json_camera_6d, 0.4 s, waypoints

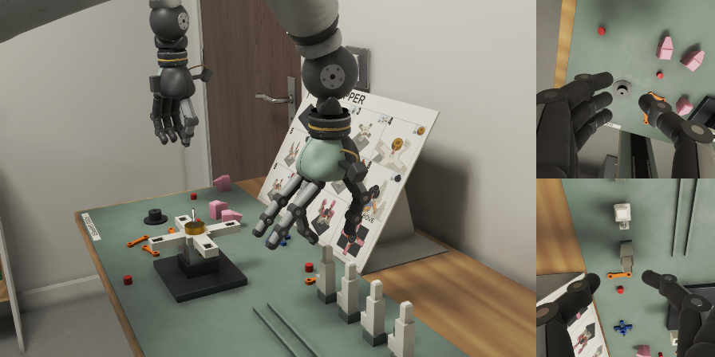R 90 77 867, 3 95 32, -91 16 -39, 45, tips 0 -37 145, 23 103 129, 0 25 146, -23 103 129. L -185 -88 1216, 3 94 33, 66 23 -72, 28, tips 0 24 145, 23 -22 146, 0 -22 146, -23 -21 146. Base. Camera 479, -4 -95 -32
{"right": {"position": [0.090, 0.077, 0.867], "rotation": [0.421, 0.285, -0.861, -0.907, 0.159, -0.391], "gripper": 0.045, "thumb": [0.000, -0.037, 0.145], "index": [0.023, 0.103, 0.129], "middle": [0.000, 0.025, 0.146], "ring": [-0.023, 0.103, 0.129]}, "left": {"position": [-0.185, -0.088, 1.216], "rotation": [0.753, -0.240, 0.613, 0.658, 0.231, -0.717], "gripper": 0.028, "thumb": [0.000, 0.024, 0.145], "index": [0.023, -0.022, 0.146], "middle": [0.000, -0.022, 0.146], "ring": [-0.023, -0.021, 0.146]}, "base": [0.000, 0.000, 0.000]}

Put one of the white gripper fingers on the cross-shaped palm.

{"right": {"position": [0.091, 0.077, 0.866], "rotation": [0.430, 0.275, -0.860, -0.902, 0.168, -0.397], "gripper": 0.014, "thumb": [0.000, -0.024, 0.143], "index": [0.023, 0.101, 0.131], "middle": [0.000, 0.014, 0.143], "ring": [-0.023, 0.101, 0.131]}, "left": {"position": [-0.186, -0.088, 1.216], "rotation": [0.753, -0.240, 0.613, 0.658, 0.230, -0.717], "gripper": 0.028, "thumb": [0.000, 0.023, 0.145], "index": [0.023, -0.022, 0.146], "middle": [0.000, -0.022, 0.146], "ring": [-0.023, -0.022, 0.146]}, "base": [0.000, 0.000, 0.000]}
